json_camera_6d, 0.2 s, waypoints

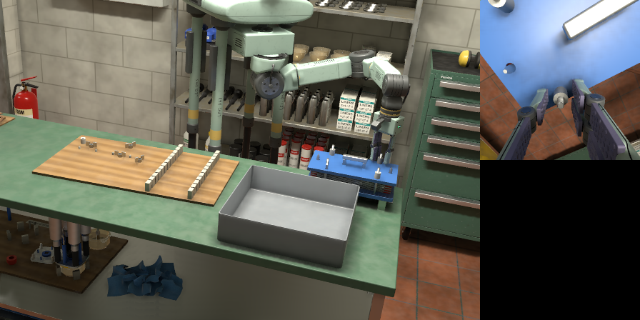R 467 -12 1884, -7 90 42, -69 -35 63, 31. Base. Camera 870, 7 -91 -42
{"arm": {"position": [0.467, -0.012, 1.884], "rotation": [-0.720, 0.242, -0.650, -0.690, -0.351, 0.633], "gripper": 0.031}, "base": [0.000, 0.000, 0.000]}

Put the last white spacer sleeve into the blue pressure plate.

{"arm": {"position": [0.467, -0.014, 1.883], "rotation": [-0.720, 0.241, -0.651, -0.690, -0.350, 0.633], "gripper": 0.031}, "base": [0.000, 0.000, 0.000]}
